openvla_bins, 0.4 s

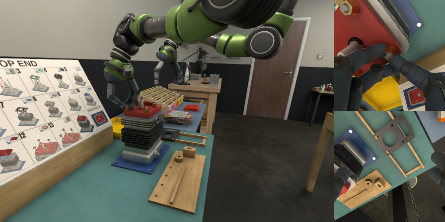R 2 -131 781, -3 96 27, 74 -16 65, 105, tips 0 -62 146, 12 61 147, -12 61 147. L -136 -20 588, 12 93 36, -88 27 -39, 0, tips 0 8 143, 12 -12 147, -12 6 140. Base. Camera 354, 4 -96 -27

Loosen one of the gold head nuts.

128 128 128 128 128 128 214 128 128 128 128 128 128 128 128 128 128 125 127 129 125 126 2 128 151 140 128 103 139 128 115 133 128 128 128
